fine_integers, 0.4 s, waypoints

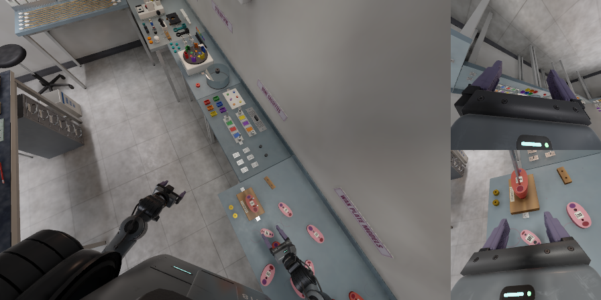R 189 -229 110, 55 56 -62, 71 -70 0, 73. L 230 291 183, 44 5 -90, 19 97 14, 94. Base. Camera 213 18 984, 34 11 -93, 32 -95 0
18928,-22930,10955,-23618,-9815,-11446,7270,23030,29134,18333,2980,26756,1388,9400,0,0,0

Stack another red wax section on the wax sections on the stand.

11319,-32012,6375,-23475,-9958,-11433,7270,23026,29119,18335,2978,26755,1399,9400,3,2,0
